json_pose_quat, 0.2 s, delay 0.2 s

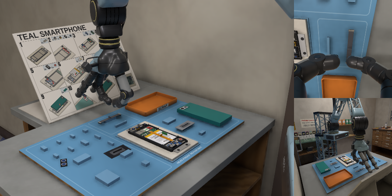R 641 -384 929, -1 1 -100, 93 -36 -1, 10, tips 0 -17 158, 30 125 157, 0 16 160, -30 125 157. Camera 226 430 1308, 33 -87 -37, -94 -35 0
{"arm": {"position": [0.641, -0.384, 0.929], "rotation": [0.006, -0.825, -0.565, 0.001], "gripper": 0.010, "thumb": [0.000, -0.017, 0.158], "index": [0.030, 0.125, 0.157], "middle": [0.000, 0.016, 0.160], "ring": [-0.030, 0.125, 0.157]}}

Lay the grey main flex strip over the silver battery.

{"arm": {"position": [0.655, -0.390, 0.892], "rotation": [0.001, -0.825, -0.565, -0.003], "thumb": [0.000, -0.018, 0.158], "middle": [0.000, 0.015, 0.161], "ring": [-0.030, 0.124, 0.156]}}
